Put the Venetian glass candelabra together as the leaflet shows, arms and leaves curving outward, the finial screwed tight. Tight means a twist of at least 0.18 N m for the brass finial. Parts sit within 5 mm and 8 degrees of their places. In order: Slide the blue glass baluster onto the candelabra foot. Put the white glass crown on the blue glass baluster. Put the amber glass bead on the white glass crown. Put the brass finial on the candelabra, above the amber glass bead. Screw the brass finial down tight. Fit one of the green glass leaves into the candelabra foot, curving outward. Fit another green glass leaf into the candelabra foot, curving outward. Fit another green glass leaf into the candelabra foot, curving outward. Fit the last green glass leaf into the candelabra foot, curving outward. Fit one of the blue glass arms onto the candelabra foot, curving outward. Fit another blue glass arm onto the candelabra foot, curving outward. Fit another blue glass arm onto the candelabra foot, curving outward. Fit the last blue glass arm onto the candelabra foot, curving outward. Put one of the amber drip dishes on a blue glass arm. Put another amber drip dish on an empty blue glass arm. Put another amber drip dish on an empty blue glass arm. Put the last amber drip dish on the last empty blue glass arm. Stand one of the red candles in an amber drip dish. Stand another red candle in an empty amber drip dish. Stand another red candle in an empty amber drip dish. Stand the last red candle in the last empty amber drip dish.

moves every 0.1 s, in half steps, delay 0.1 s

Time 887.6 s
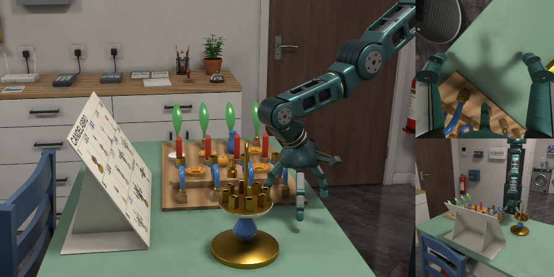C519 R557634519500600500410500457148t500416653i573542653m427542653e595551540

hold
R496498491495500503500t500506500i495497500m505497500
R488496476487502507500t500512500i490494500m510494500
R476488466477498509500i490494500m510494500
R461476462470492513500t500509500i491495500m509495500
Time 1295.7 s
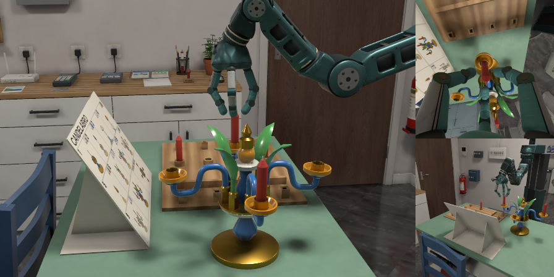C519 R517574519505599484582487444040t500472652i524514653m475515652e580558527

R511482588505502493500
R511506604503504495500
R513526606503504497500
R517536603504504499500
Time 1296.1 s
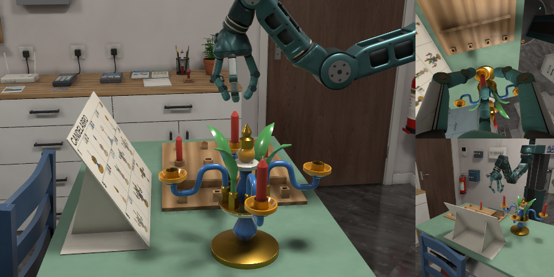C519 R520572537509599487580485442040t500472652i524514653m475514652e578556535

R520540598504504501500
R521544596504504501500
R525548595504504501500
R529550594504504501500
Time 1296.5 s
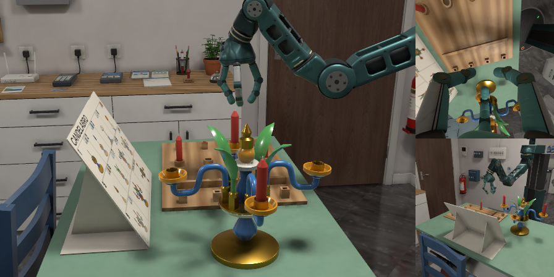C519 R524581557508599489579487439040t500472652i524514653m475514652e581564547

R535550593505504503500
R537552590507504503500
R540554585507506503500
R543554583507506503500
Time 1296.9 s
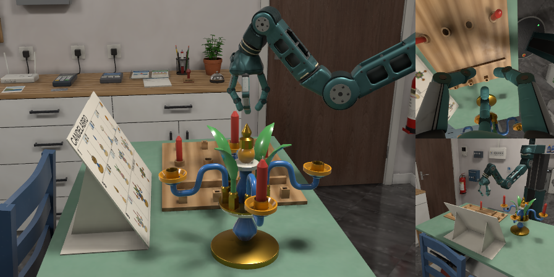C519 R531591576506600493577491437040t500472652i524514653m475514652e589574556

R547556580507506505500
R549560579507506505500
R546560570505508505500
R540556561505508505500
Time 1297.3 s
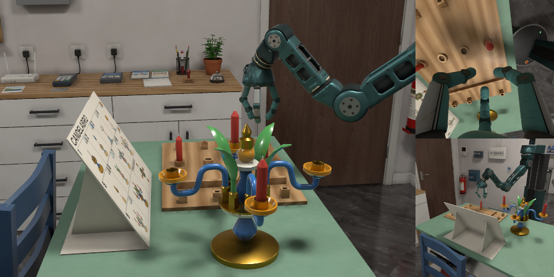C519 R541603593503600497574496433040t500472652i524514653m475514652e599584563

R528546545505506503500
R517534529505504503500
R507520515
hold
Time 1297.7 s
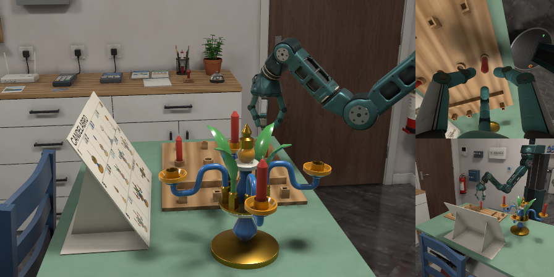C519 R546612601500600500572500430040t500472652i524514653m475514652e607591565

hold
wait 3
R498524498
R498546498502500500500
R500558498
